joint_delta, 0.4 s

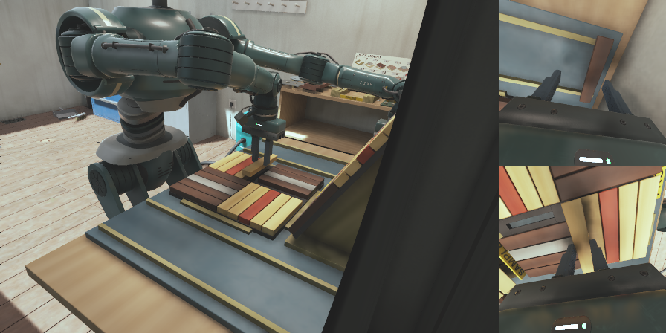R joints 95 1 -105 104 -89 74 13, 319 72 76, 0 1 -100, -100 1 0, 27. L joints 80 26 -78 45 -102 90 -72, 623 270 77, -1 0 -100, 100 0 -1, 77. Torso joints 385. Base. Camera 706 -633 436, -46 77 -43, 84 54 6

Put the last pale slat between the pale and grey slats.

R488498488492487490492492 L488494500484500483490500 B500500500
